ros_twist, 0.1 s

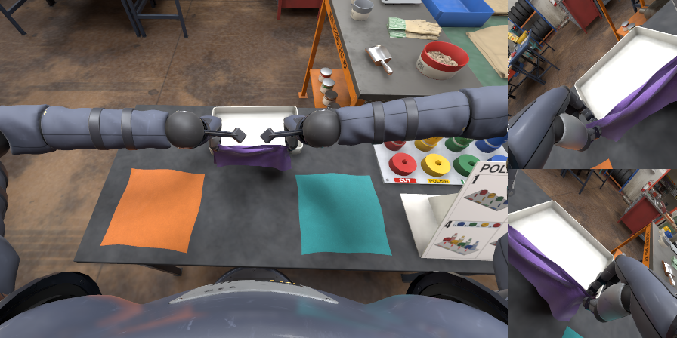R 500 -103 978, 1 0 -100, 99 14 1, 0, tips 15 35 124, 17 50 125, 7 45 63, -10 43 56, -22 42 51. L 498 108 976, 0 0 -100, -99 10 0, 0, tips 16 -39 123, 16 -54 124, 7 -45 63, -10 -43 56, -22 -41 51. Base. Head 0 60. Camera 117 0 1504, 50 0 -87, 0 -100 0

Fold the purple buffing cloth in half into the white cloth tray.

right_twist: {linear: {x: 0.022, y: -0.001, z: -0.002}, angular: {x: 0.00, y: 0.00, z: 0.00}}
right_gripper: {position: 0.000}
right_thumb: {thumb_x: 0.000, thumb_y: 0.000, thumb_z: 0.000}
right_index: {index_x: 0.000, index_y: 0.000, index_z: 0.000}
right_middle: {middle_x: 0.000, middle_y: 0.000, middle_z: 0.000}
right_ring: {ring_x: 0.000, ring_y: 0.000, ring_z: 0.000}
right_little: {little_x: 0.000, little_y: 0.000, little_z: 0.000}
left_twist: {linear: {x: 0.025, y: 0.000, z: -0.010}, angular: {x: 0.00, y: 0.00, z: 0.00}}
left_gripper: {position: 0.000}
left_thumb: {thumb_x: 0.000, thumb_y: 0.000, thumb_z: 0.000}
left_index: {index_x: 0.000, index_y: 0.000, index_z: 0.000}
left_middle: {middle_x: 0.000, middle_y: 0.000, middle_z: 0.000}
left_ring: {ring_x: 0.000, ring_y: 0.000, ring_z: 0.000}
left_little: {little_x: 0.000, little_y: 0.000, little_z: 0.000}
cmd_vel: {linear: {x: 0.000, y: 0.000}, angular: {z: 0.00}}
head: {pan: 0.00, tilt: 0.00}
